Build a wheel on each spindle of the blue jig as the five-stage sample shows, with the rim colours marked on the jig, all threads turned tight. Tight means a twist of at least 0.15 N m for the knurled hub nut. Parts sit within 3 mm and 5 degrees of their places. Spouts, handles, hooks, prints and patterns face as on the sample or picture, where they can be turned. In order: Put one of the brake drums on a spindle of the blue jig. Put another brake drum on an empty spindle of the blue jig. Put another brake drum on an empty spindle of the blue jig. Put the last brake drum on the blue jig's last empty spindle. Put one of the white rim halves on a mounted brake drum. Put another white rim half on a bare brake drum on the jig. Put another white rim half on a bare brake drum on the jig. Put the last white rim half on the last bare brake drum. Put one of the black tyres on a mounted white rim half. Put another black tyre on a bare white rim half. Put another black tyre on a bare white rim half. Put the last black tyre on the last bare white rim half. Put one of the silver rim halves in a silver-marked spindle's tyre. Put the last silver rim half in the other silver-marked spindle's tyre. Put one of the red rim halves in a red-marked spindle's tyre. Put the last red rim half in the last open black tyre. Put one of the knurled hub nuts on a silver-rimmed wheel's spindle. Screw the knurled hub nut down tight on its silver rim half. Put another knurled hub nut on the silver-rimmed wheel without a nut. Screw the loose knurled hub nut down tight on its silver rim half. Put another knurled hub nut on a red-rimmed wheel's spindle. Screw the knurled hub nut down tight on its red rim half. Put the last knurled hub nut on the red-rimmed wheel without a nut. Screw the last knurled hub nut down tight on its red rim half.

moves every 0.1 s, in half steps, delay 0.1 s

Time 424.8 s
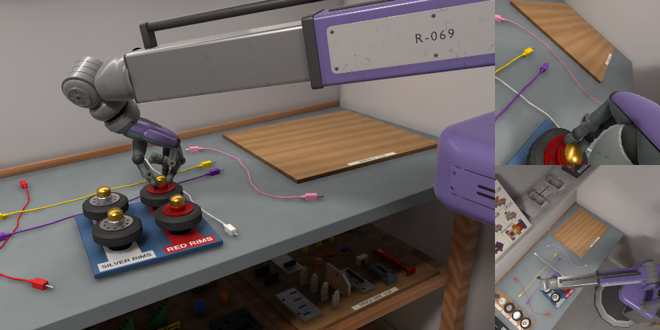C521 R458595471500600500589500546015t506532620i524562623m507563622r492529569l483531559e459541447

R503498499500504500500i500501500m500502500
Rt501499500i500502500m500502500
Rt502495500i500509500m500506500r500500501l500500501
Rt505492501i500509499m500506500r500501503l500500504
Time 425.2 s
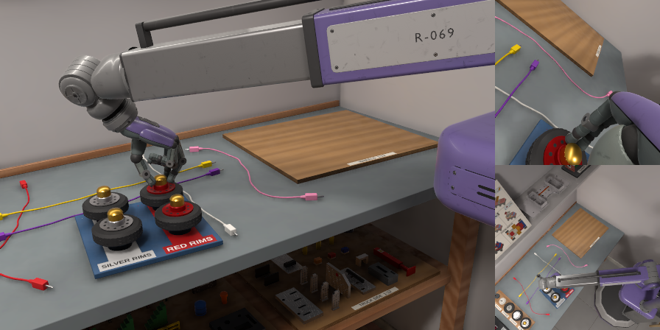C521 R458595471500600500592500540020t508529620i524564623m507566623r492529570l483531561e458541449

Rt505494501i500506499l500500505
Ri500502499r500501503l499500503
Rt502500501r499501503l500500503
R498486499t501497500i500503500m499504500r499501503
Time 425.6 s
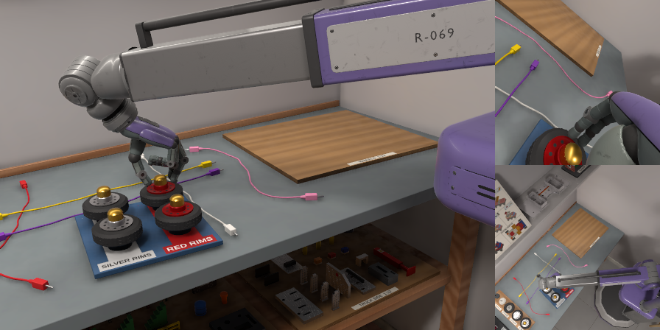C521 R458595471500600500592500540034t513523621i524572623m507572623r492530574l483531565e458541449

R495466497500498500500t501494500i500507500m499507500r500501503l500502505
R479446492500494500500t501490500i500510500m500510500r500500502
R459430487500490500500t501489500i500511500m500510500l500501503
R439428474500484500500t500489500i500509500m500511500l500500502
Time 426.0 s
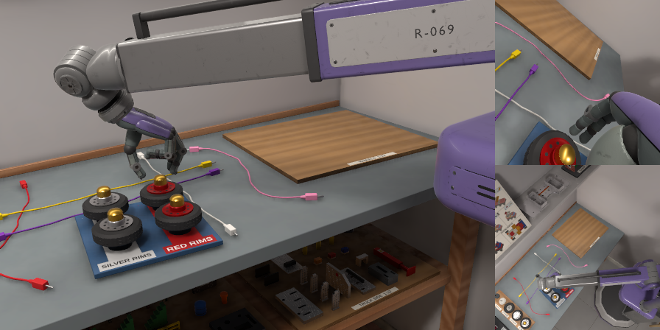C521 R456589470500600500591500542047t515517622i524579623m506579623r491532578l482532569e456535448

R426434459500480500500t500492500i500507500
R425444442500474500500
R436450425499468502500
R461454410499466502500
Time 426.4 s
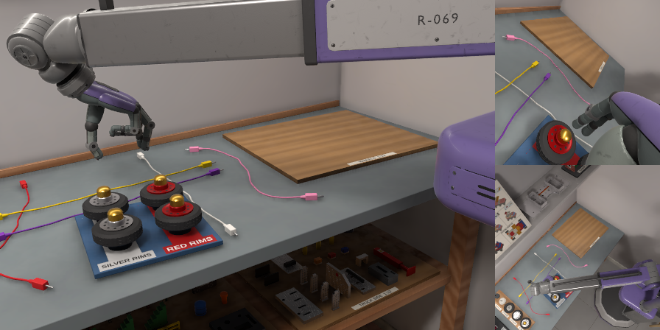C521 R441576462501600500584499554068t515506622i524589623m506590623r491531579l482532570e444524439

R492458401499464502500
R523458401500466500500
R548458410502470501500
R566460423500474500500
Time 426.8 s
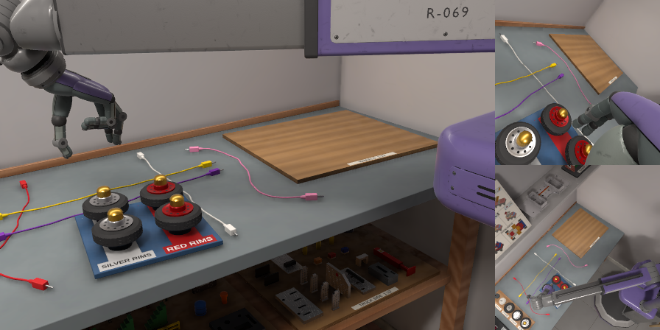C521 R438567443500600500568500573069t515505622i524590623m506590623r491531579l482532570e447516418

R575462436500476500500
R564468453499482502500
R548478468498488499500
R528488485498494499500
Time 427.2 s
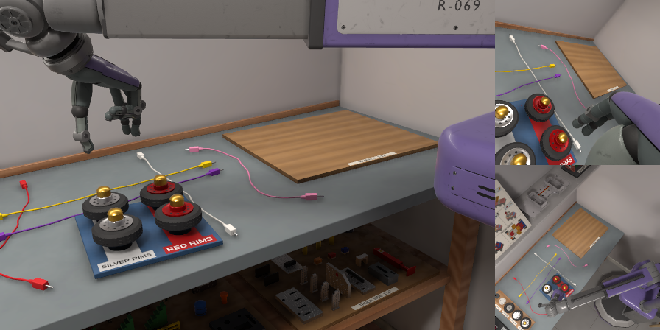C521 R451559429499600500554500584069t515505622i524590623m506590623r491531579l482532570e465510403

hold
hold
hold
R502498501
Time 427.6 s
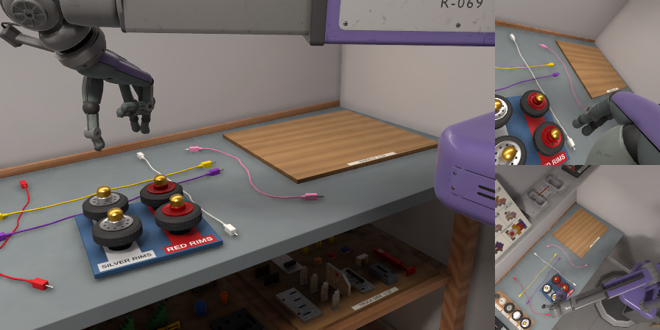C521 R454558426500600500552500586069t515505622i524590623m506590623r491531579l482532570e469509401

hold
hold
hold
hold
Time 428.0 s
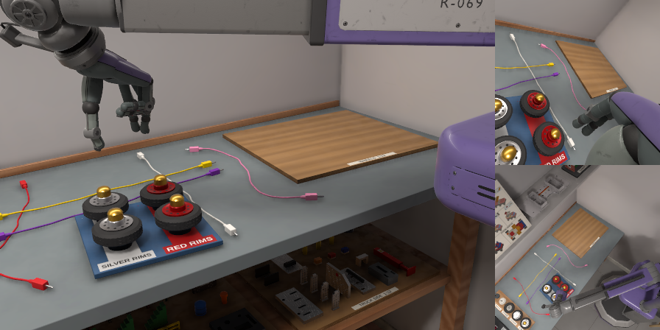C521 R454558426500600500552500585069t515505622i524590623m506590623r491531579l482532570e468509401

hold
hold
hold
hold
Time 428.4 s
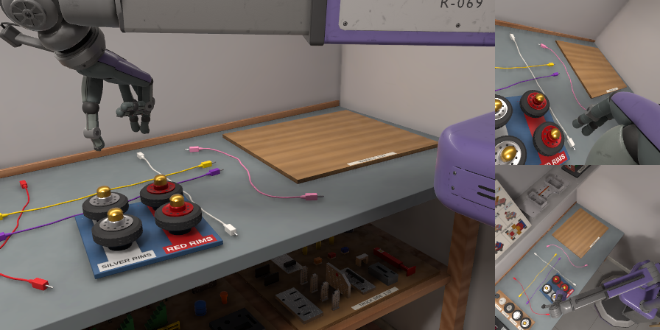C521 R454558427500600500552500585069t515505622i524590623m506590623r491531579l482532570e468509401

done
